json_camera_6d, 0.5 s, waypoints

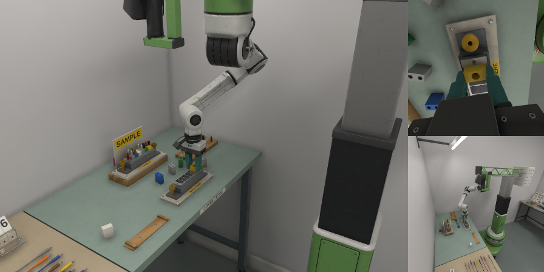R -43 127 1463, 1 90 43, 84 23 -49, 33. Base. Camera 1614, -1 -90 -43
{"arm": {"position": [-0.043, 0.127, 1.463], "rotation": [0.542, -0.368, 0.755, 0.840, 0.228, -0.492], "gripper": 0.033}, "base": [0.000, 0.000, 0.000]}

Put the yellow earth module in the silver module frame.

{"arm": {"position": [-0.043, 0.131, 1.465], "rotation": [0.543, -0.368, 0.755, 0.840, 0.228, -0.492], "gripper": 0.048}, "base": [0.000, 0.000, 0.000]}
